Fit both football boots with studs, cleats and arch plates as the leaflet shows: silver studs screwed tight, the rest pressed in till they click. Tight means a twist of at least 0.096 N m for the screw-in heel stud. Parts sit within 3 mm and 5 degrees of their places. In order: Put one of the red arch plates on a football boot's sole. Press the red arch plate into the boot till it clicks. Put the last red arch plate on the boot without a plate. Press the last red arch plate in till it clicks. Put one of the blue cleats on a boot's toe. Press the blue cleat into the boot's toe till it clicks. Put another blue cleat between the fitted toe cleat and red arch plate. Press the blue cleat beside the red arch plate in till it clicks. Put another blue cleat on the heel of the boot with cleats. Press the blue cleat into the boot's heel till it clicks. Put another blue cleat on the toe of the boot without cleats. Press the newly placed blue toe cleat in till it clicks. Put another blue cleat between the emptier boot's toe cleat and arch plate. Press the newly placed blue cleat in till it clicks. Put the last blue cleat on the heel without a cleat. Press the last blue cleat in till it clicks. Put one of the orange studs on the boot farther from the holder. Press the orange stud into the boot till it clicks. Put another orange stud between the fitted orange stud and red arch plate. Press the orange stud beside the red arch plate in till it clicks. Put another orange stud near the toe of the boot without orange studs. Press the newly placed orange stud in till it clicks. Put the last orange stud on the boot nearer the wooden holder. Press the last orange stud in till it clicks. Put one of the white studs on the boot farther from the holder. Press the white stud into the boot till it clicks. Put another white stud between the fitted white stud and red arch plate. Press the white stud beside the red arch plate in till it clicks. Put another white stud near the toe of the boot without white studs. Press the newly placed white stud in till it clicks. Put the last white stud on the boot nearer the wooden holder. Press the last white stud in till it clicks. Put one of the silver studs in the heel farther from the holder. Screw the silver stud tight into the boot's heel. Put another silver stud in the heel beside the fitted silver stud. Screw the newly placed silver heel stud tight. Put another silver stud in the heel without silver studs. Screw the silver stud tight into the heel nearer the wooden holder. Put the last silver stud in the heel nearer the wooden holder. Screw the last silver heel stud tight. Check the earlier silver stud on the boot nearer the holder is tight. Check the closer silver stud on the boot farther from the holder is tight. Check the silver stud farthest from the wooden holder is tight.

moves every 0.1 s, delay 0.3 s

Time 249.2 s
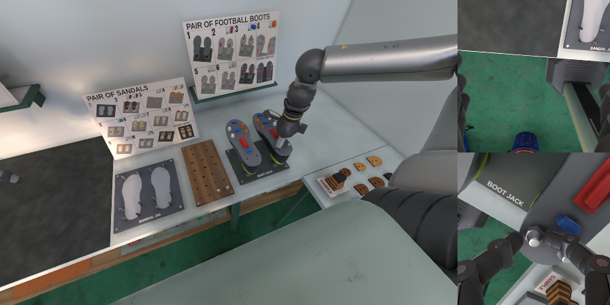C553 R552629354500600500552500586018t500481645i523603629m500516646r477602630e611530319 L366582288500600500594500535126t500576645i523426647m500426647r477426647e378495214 E479553

Rt500508498
Rt500510497i500503497
Rt500511496
Rt500511496
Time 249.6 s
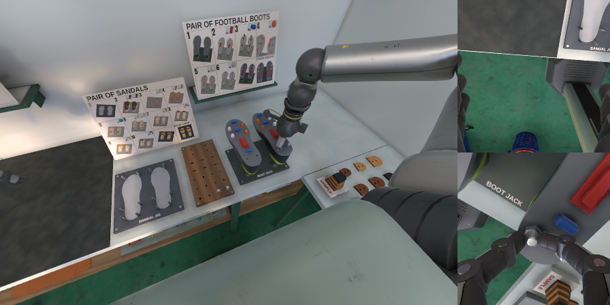C553 R552629354500600500552500585010t500483646i523602629m500511644r477603629e611530319 L366582288500600500594500535126t500576645i523426647m500426647r477426647e378495214 E479553

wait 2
R500500499500522500500
R500500499500543500500
R500500499500551500500
R500500498500551500500e500502501
R500500498500551501500
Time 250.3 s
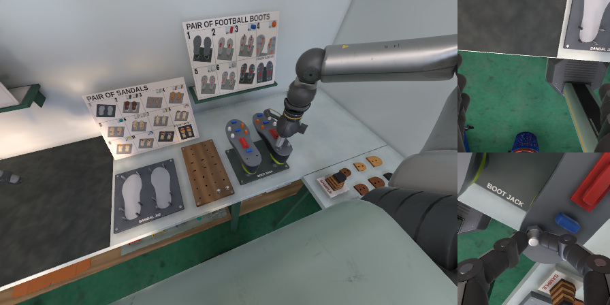C553 R552628354500600500556500583008t500486645i523604628m500512644r477603629e611531319 L366582288500600500594500535126t500576645i523426647m500426647r477426647e378495214 E479553

R500500498500551501500
R500500498499550500500e499502502
R500500498499551500500
R500500498499552500500e498501502
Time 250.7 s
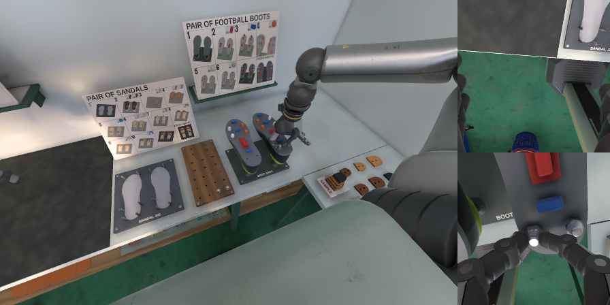C553 R552628354500600500599500510008t500487645i523604628m500512644r477603629e612533319 L366582288500600500594500535126t500576645i523426647m500426647r477426647e378494214 E479553

R500500498500552500500
R500500498500551500500
R500500498500552501500e499503501
R500500499500552501500
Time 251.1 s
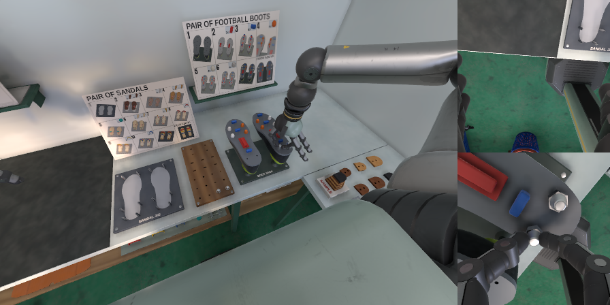C553 R552628354500600500578500438008t500487645i523604628m500512644r477603629e612534319 L366582288500600500594500535126t500576645i523426647m500426647r477426647e378494214 E479553

R500500499499550501500t500498500
R500500499499551500500e499502502
R500500499500552500500t500497500
R500500500500552500500t500499499e499500501
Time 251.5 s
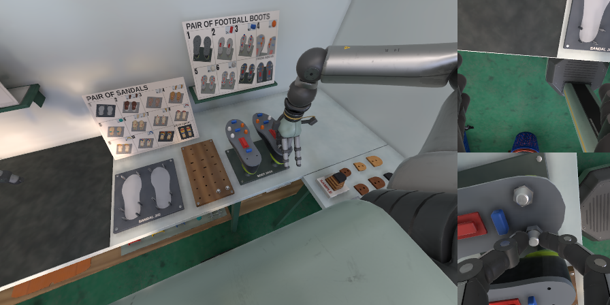C553 R552628354500600500511500401008t500487645i523604628m500512644r477603629e613535319 L366582288500600500594500535126t500576645i523426647m500426647r477426647e378494214 E479553

R501500501500551500500t500502499
R501500502500552500500t500505498
R501499502500551501500e499501501
R502499501500551501500
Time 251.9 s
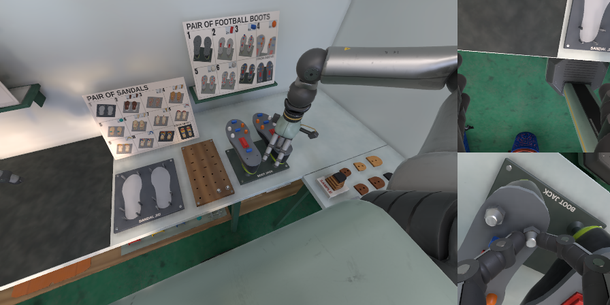C553 R552628353500600500438500421009t500482645i523604628m500509643r477603629e613536319 L366582288500600500594500535126t500576645i523426647m500426647r477426647e378494214 E479553

R502500501500551500500
R502500500500551500500
R503500500500551500500t500503500e498500501
R503500500500551500500t500505500
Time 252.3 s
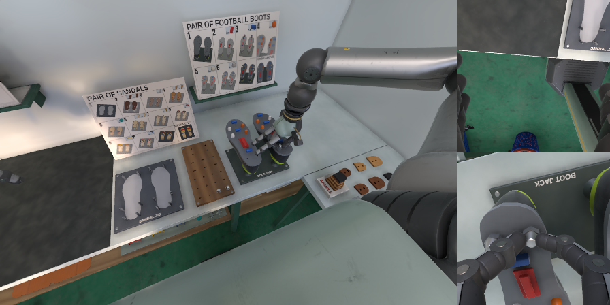C553 R552629354500600500402500479008t500483645i523604628m500509643r477603629e613537319 L366582288500600500594500535126t500576645i523426647m500426647r477426647e378495214 E479553

R503500499499551500500t500507500
R503500498499552500500t500509500
R503500498500552500500t500510499e499501501
R502500498500551500500t500510498
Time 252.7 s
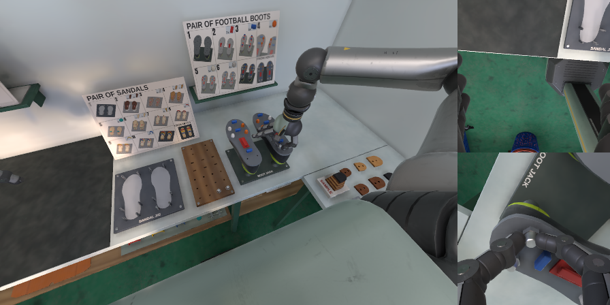C553 R552628354500600500421500561008t500483645i523604628m500509643r477603629e613538319 L366582288500600500594500535126t500576645i523426647m500426647r477426647e378494214 E479553

R502501499500547500500
R502501499500530500500
hold
hold
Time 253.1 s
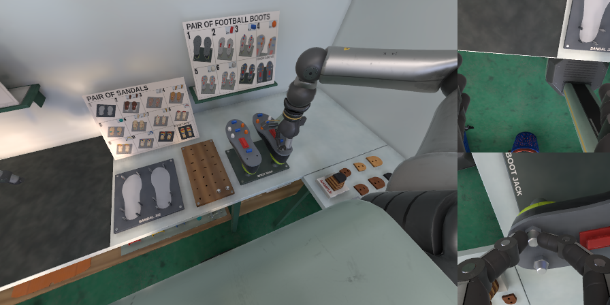C553 R552628354500600500488500599007t500486647i523604628m500511644r477603628e613539319 L366582288500600500594500535126t500576645i523426647m500426647r477426647e378495214 E479553

hold
Rt500499499i500501499m500493497r500501499
Rt500499500i500501500m500499500r500501500
R502499498m500501500
R502496498500496500500
R501497498500477500500t500499500i500501500m500501500r500501500e499495500
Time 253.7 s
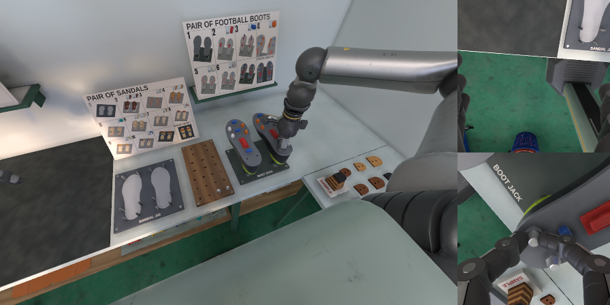C553 R552628354500600500515500599007t500486647i523604628m500511644r477603628e613540319 L366582288500600500594500535126t500576645i523426647m500426647r477426647e378495214 E479553

R500498499501457500500
R500498499501448500500t500495500m500505500
R500499499500446500500t500492499i500499501m500509501e498496501
R500500499500446500500m500509502r500499501
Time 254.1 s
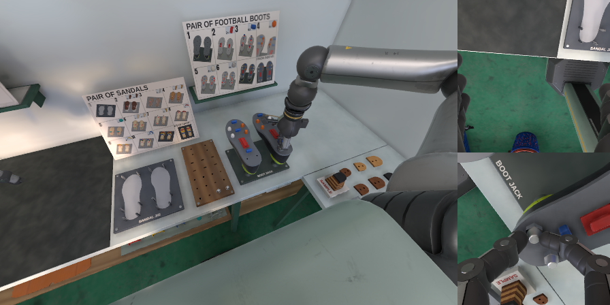C553 R552628354500600500508500600010t500485647i523603628m500513644r477603628e614539319 L366582288500600500594500535126t500576645i523426647m500426647r477426647e378495214 E479553

R501499500501447500500t500496499
R501499499501447500500t500499499
R500499499501447499500m500500501e497495502
R500499499500447499500m500498500
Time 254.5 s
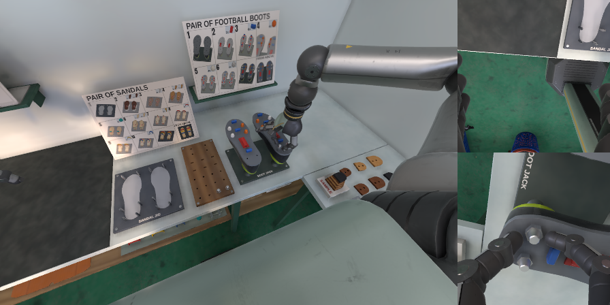C553 R552627354500600500427500569023t500479646i523603628m500520645r477603628e613537319 L366582288500600500594500535126t500576645i523426647m500426647r477426647e378494214 E479553

R500499499500447500500m500497500
R500500499500447500500m500498500
R501500499501446500500e497495501
R501499499501446500500
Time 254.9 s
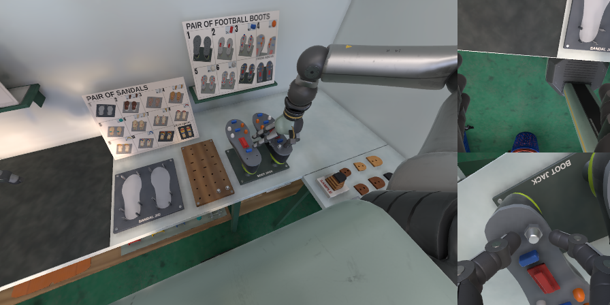C553 R552627354500600500400500505027t500478645i523603628m500522646r477603629e613537319 L366582288500600500594500535126t500576645i523426647m500426647r477426647e378494214 E479553

R500499499501446500500
R500500499501446499500
R500499500501447499500e497496502
R500499500500447500500
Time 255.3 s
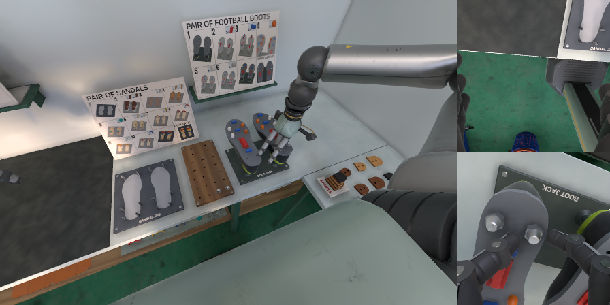C553 R552627354500600500436500424024t500478645i523603628m500520646r477603629e613536318 L366582288500600500594500535126t500576645i523426647m500426647r477426647e378494214 E479553

R500499499500446500500
R500499499501446500500e497495501
R500500499501447500500
R501499499500447500500
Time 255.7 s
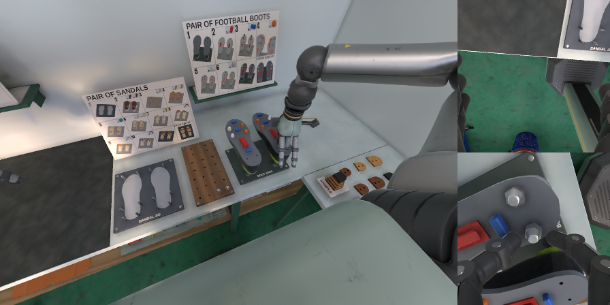C553 R552627354500600500512500401024t500479645i523603628m500520646r477603629e613535319 L366582288500600500594500535126t500576645i523426647m500426647r477426647e378494214 E479553

R501499499500446500500
R500499499501448500500e497495501
R500500498501447500500
R500499499501446500500
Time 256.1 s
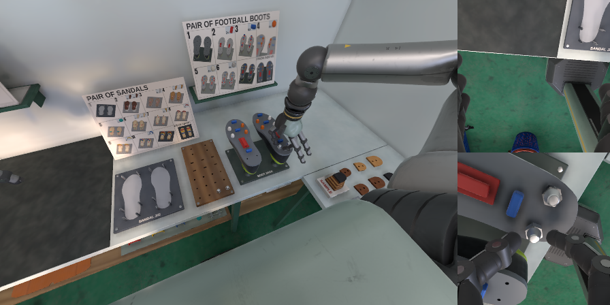C553 R552627354500600500581500442024t500479645i523603628m500520646r477603629e612534319 L366582288500600500594500535126t500576645i523426647m500426647r477426647e378494214 E479553

R501499499501447499500
R501499499501446499500e497494501
R500500499500449500500
R500502499500461500500
